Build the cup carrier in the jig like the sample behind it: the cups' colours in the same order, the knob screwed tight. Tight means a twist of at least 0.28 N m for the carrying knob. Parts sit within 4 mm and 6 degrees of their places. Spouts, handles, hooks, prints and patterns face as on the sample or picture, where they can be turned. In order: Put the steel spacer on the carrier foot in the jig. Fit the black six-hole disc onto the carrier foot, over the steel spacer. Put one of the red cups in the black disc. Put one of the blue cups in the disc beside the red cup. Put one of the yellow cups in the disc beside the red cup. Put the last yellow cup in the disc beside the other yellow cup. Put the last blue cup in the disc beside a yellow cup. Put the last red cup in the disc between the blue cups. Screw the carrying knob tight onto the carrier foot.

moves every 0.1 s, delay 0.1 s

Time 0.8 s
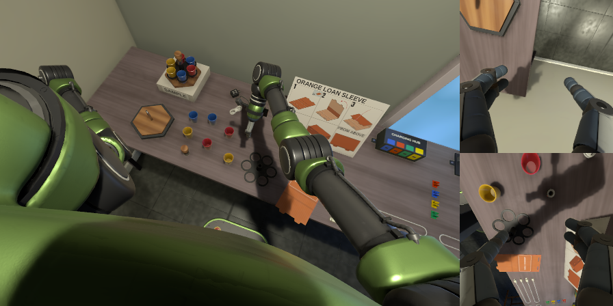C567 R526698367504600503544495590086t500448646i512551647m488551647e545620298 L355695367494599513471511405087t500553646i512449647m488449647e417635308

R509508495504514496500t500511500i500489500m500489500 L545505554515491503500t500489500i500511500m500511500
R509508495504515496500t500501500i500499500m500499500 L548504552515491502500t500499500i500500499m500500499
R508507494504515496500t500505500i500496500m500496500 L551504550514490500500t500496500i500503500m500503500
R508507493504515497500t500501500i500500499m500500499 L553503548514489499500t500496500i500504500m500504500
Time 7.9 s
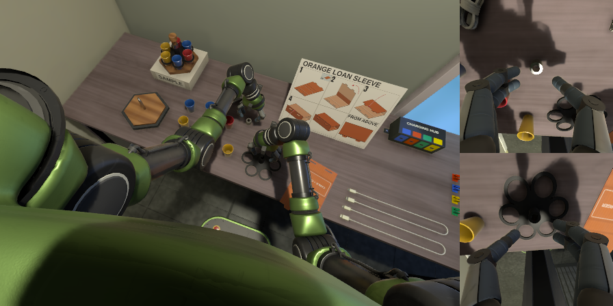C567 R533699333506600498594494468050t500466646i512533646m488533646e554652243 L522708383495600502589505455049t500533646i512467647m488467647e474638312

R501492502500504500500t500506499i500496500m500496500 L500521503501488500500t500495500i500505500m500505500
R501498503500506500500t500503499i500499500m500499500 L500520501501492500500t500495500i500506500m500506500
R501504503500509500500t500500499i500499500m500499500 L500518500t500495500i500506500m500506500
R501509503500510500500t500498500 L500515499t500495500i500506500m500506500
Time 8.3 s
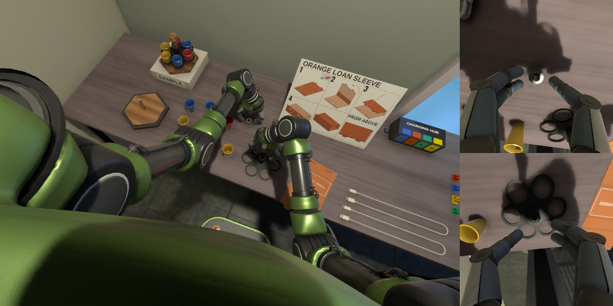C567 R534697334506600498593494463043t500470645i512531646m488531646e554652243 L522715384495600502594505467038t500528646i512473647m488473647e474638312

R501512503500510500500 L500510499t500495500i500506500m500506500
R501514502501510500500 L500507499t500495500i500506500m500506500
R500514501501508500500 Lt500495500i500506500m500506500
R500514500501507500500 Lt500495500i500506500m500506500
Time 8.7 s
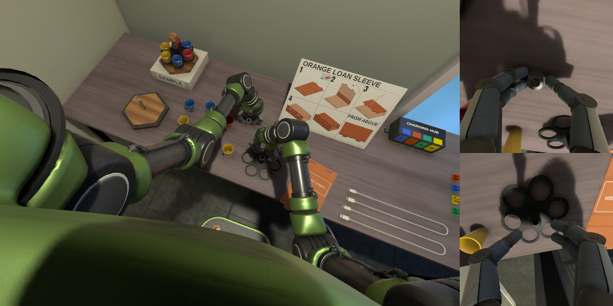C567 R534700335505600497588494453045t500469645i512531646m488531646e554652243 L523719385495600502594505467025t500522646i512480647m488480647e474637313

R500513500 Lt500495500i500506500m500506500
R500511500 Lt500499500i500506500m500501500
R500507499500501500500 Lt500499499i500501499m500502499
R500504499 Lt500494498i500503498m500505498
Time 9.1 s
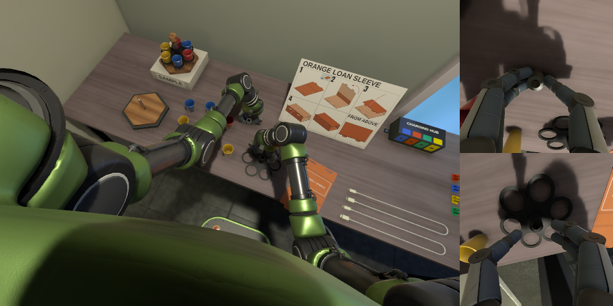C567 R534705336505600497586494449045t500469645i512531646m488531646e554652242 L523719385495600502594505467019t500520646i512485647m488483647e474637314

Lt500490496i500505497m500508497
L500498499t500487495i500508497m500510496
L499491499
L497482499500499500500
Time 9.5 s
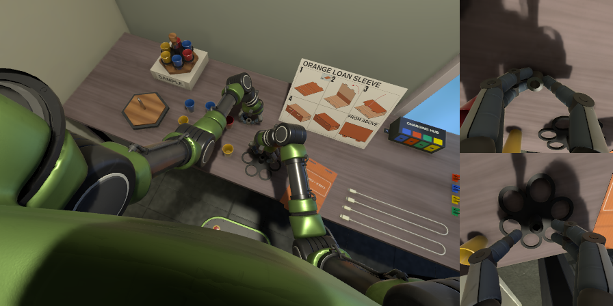C567 R534705336505600497586494449045t500469645i512531646m488531646e554652242 L523719385495600502594505467016t500517645i512486646m488483647e474637314

L490469500500497500500t500490497
L481459501500494500500
L468454503500491500500
L455455505500489500500
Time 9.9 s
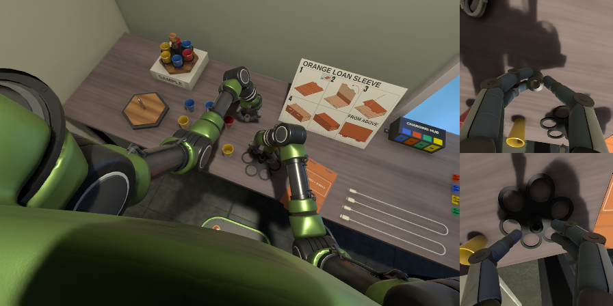C567 R534705336505600497586494449045t500469645i512531646m488531646e554652242 L519709385495600502596505471016t500518645i512486646m488483647e472639311

L445461506500487500500
L438468507500486500500
L434475508500485500500
L432480508500484501500
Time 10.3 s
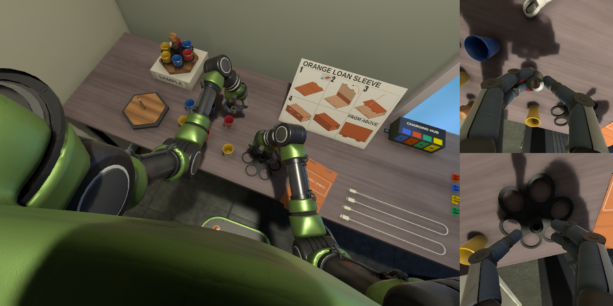C567 R534705336505600497586494449045t500469645i512531646m488531646e555652242 L502697387495600501599505485016t500518645i512486646m488483647e465643306

L431484508500484501500
L431487508500484501500
L431488508499484500500
L430488508500484500500
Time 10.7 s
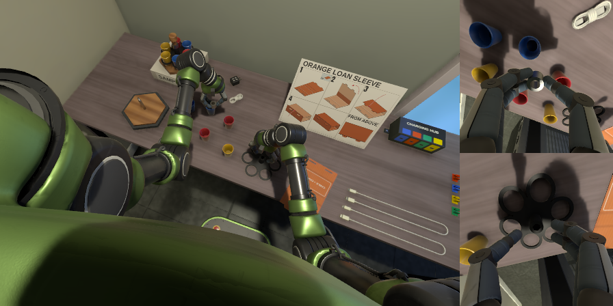C567 R534705336505600497586494449045t500469645i512531646m488531646e555652242 L483693390495600500600505500016t500518645i512486646m488483647e457645304

L430488508500484501500
L430488508500485501500
L431488508500485501500
L431488509500484501500
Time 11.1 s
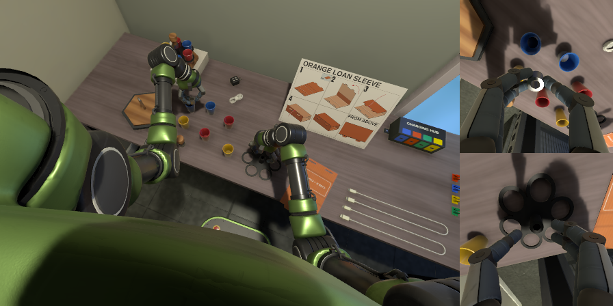C567 R534705336505600497586494449045t500469645i512531646m488531646e555652242 L458689393495600499598505520016t500518645i512486646m488483647e450645305

L430488508500484501500
L430488508500484501500
L430489508500484500500
L430491508500484500500
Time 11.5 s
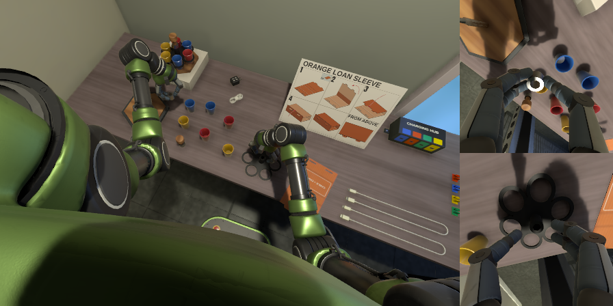C567 R534705336505600497586494449045t500469645i512531646m488531646e555652242 L435686397495600498593505537016t500518645i512486646m488483647e443643307

L430493508500484500500
L431496508500485501500
L435503507500485501500
L441510506501487501500
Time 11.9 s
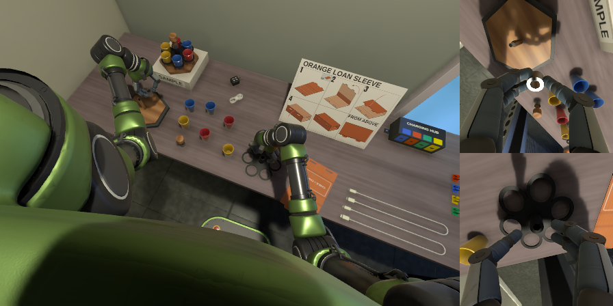C567 R534705336505600497586494449045t500469645i512531646m488531646e555652242 L413684400496600497585505552016t500518645i512486646m488483647e434639312

L457518504501490501500
L473520502
L487515500
L495508499
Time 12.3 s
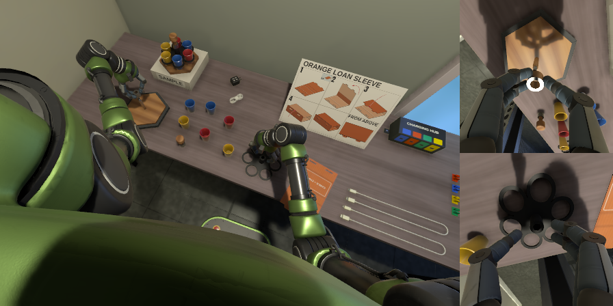C567 R534705336505600497586494449045t500469645i512531646m488531646e555652242 L400690401496600497579505561016t500518645i512486646m488483647e428635315

L499503499500499500500
hold
hold
hold
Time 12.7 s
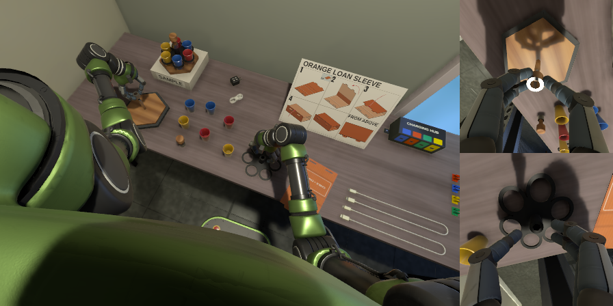C567 R534705336505600497586494449045t500469645i512531646m488531646e555652242 L399692401496600496579505562016t500518645i512486646m488483647e427635315

hold
hold
L502498499
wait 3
L501499499
L500501499500500501500
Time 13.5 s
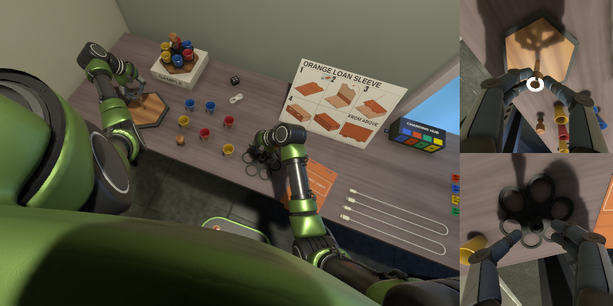C567 R534705336505600497586494449045t500469645i512531646m488531646e555652242 L399692401496600497579505562016t500518645i512486646m488483647e427635315

L500506499
L500510499
L500516499
L501521498
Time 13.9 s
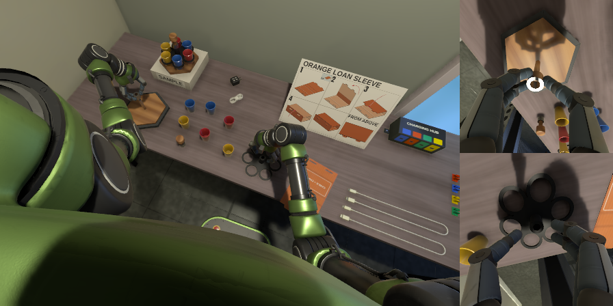C567 R534705336505600497586494449045t500469645i512531646m488531646e555652242 L399693402495600496579506562016t500518645i512486646m488483647e427635315

L501526498
L501529498
L500530499
L500529499
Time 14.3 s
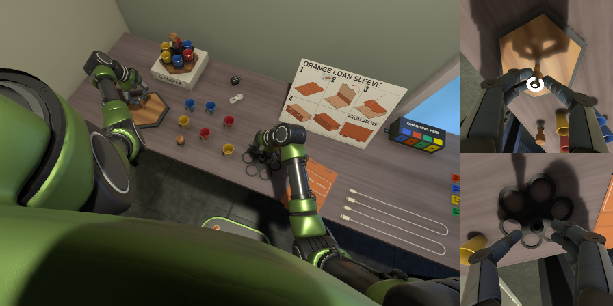C567 R534705336505600497586494449045t500469645i512531646m488531646e555652242 L399701401495600496579506562016t500518645i512486646m488483647e427634316

L500527499
L501524498
L501518498
L501511498
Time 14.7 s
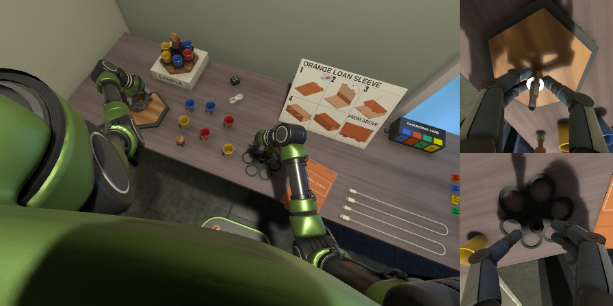C567 R534705336505600497586494449045t500469645i512531646m488531646e555652242 L399711402495600496578506562016t500518645i512486646m488483647e426632318

L501506498
hold
hold
hold
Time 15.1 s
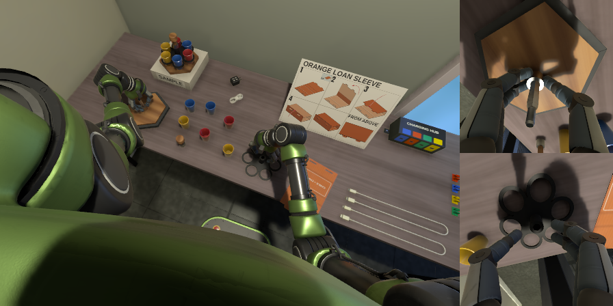C567 R534705336505600497586494449045t500469645i512531646m488531646e555652242 L399714401495600496578506562016t500518645i512486646m488483647e425632319

hold
R501507499t500504500i500495500m500495500 L500498499t500495498i500503499m500505498
R501514499 L500497499500499500500t500501500i500501500m500501500
R501520499t500504500i500495500m500495500 L501496499t500502500i500498500m500499500
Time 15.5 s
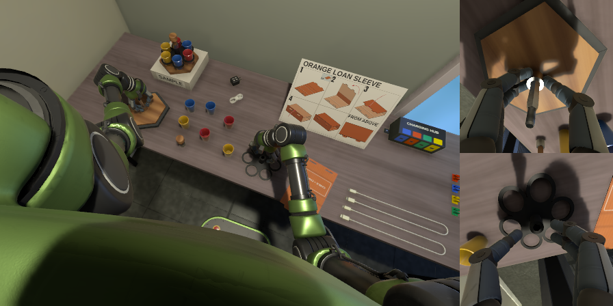C567 R534706336505600497586494449041t500470645i512529646m488529646e555652242 L399714402495600496578506562017t500518645i512486646m488483647e425632319

R501520499t500504500i500495500m500495500 L501494499t500502500i500497500m500497500
R501517498t500504500i500495500m500495500 L501488498500499500500t500503500i500496500m500496500
R500512498t500504500i500495500m500495500 L502479498t500507500i500491500m500492500
R500507498t500504500i500495500m500495500 L506466497500500500500t500515500i500483500m500485500
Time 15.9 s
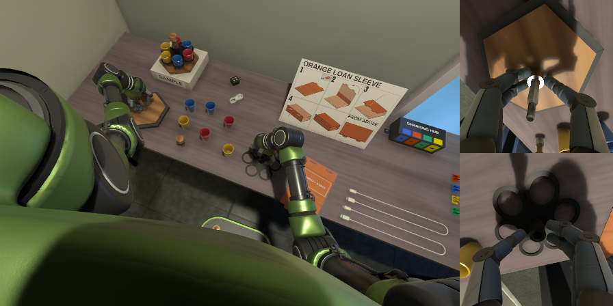C567 R535712336505600497586494449030t500475645i512523646m488523646e555652242 L399712401495600496578506563023t500522645i512482646m488480647e425632318

Rt500504500i500495500m500495500 L513454496500501500500t500521500i500477500m500479500
Rt500504500i500495500m500495500 L527450493500502500500t500516500
R501500499t500504500i500495500m500495500 L542452490501503500500
Rt500504500i500495500m500495500 L555462486500504499500
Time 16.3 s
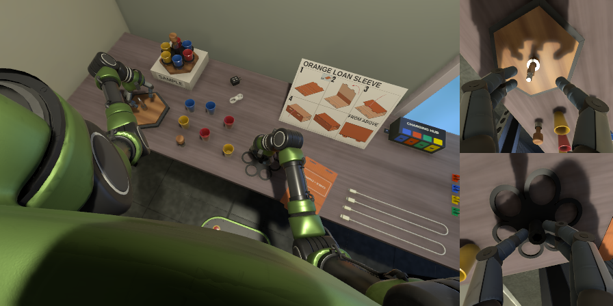C567 R534714336505600497586494449021t500480645i512518647m488517646e555652242 L404699401495600497578506562063t500541646i512461646m488460647e429636314

Rt500499500i500501500m500495500 L563472484500504499500
Rt500501499i500498499m500499499 L568482483500504499500
R500499499t500506498i500495498m500497498 L570489483500504499500
R500493500t500509497i500494498m500496498 L572495483500505499500
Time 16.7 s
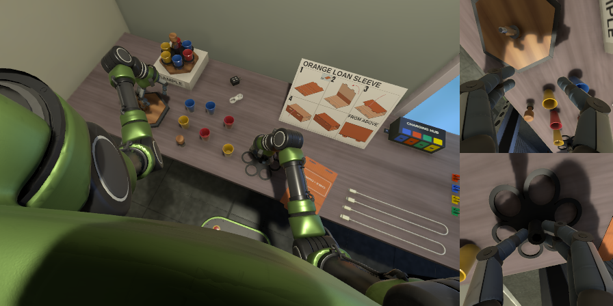C567 R534714336505600497586494449019t500480645i512517647m488515647e555652242 L423690396496600497581505558067t500543645i512459646m488458647e438642307

R500485502t500507498m500497499 L572498483500505499500
R499472507i500494498m500496499 L572500483500505499500
R498462512t500506498 L572501483500504499500
R496453519t500507498i500493498m500495498 L572501483501504499500
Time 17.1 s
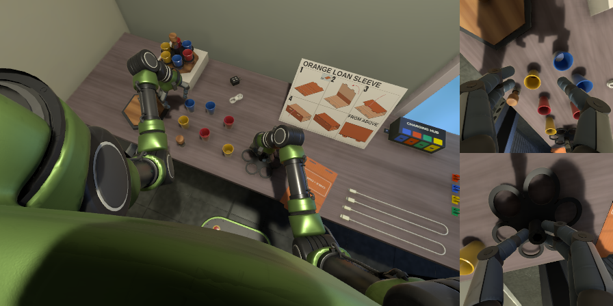C567 R534709337505600497586494449017t500481645i512516646m488514646e555652243 L446690392496600498584505554067t500543645i512459646m488458647e446647300

R495448524t500508497i500492497m500494498 L571502483501504499500
R494448527t500509497i500491497 L571503483501505499500
R494453527m500494498 L571504483500505499500
R495469522 L571507483500505499500
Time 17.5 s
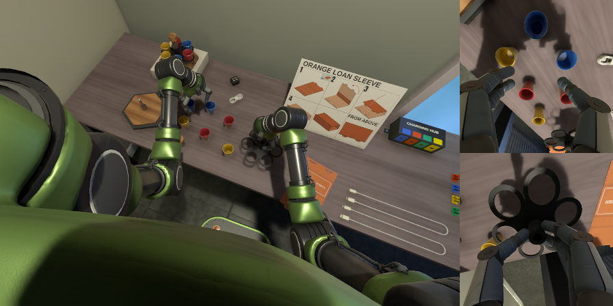C567 R533695344505600497586494449016t500482645i512516646m488514646e554651251 L466690387496600499586504550067t500543645i512459646m488458647e452649294

R496485516 L570510483500504499500
R498496509 L566517484500504499500
L558522485501504499500
L543526489
